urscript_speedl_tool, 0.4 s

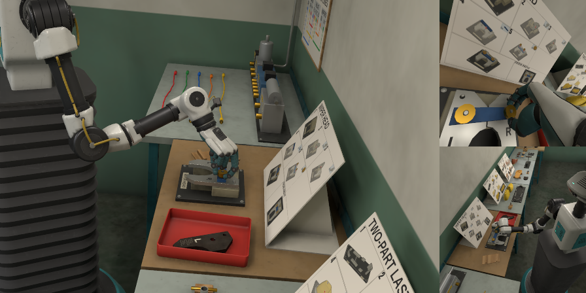R 66 687 1294, 0 100 0, 85 0 -52, 18, tips 7 31 123, 24 64 125, 6 64 124, -10 42 56, -22 42 51. Base. Camera 764, 4 42 90, 100 -9 0

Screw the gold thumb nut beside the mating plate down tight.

speedl(in_tool([0.001, -0.001, -0.021, -0.04, 0.03, -0.06]), a=5)
rq_move(170)
set_thumb([-0.022, -0.067, 0.014])
set_index([0.005, 0.043, 0.007])
set_middle([0.001, 0.044, 0.009])
set_ring([0.000, -0.001, 0.005])
set_little([-0.001, 0.001, 0.003])
set_base([0.000, 0.000, 0.000])
